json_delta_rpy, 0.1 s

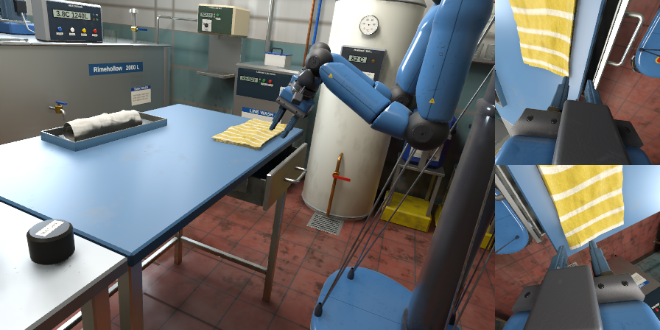R 498 -113 938, 32 -2 -95, 94 -14 32, 44. L 446 165 931, 39 0 -92, -92 0 -39, 33. Base. Camera 136 1099 1194, 37 -85 -37, -90 -43 10

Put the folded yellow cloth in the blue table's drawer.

{"right": {"position": {"x": 3.8, "y": 5.9, "z": -1.1}, "rotation": {"roll": 0.6, "pitch": 0.7, "yaw": -3.5}, "grip": 0.75}, "left": {"position": {"x": -19.2, "y": -5.8, "z": -5.3}, "rotation": {"roll": -0.1, "pitch": -1.2, "yaw": 0.0}, "grip": 0.40}}
